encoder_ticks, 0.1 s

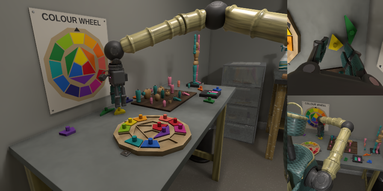R joints 110 -2 65 75 -63 -72 -13, 759 252 58, 0 0 -100, 99 -13 0, 50. Torso joints 511. Base. Camera 62 570 297, 80 -53 -27, -56 -83 -4
3302,2020,2786,2905,1335,1230,1895,50,511,0,0,2048

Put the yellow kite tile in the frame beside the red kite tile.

3301,2019,2784,2905,1334,1232,1895,50,511,0,0,2048
